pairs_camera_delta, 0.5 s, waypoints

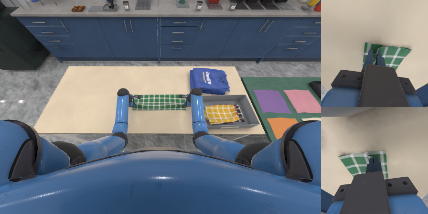R 223 -19 942, -9 34 94, -1 94 -34, 2. L -234 -14 939, 8 34 94, 0 -94 34, 13. Base. Head 0 62. Camera 863, 0 -47 -88

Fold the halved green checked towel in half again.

R: position x=+0 y=+13 z=+7 rotation rx=-3.2 ry=+0.0 rz=+0.0 grip=-2 | L: position x=+0 y=+13 z=+7 rotation rx=-2.7 ry=+0.0 rz=+0.0 grip=-6
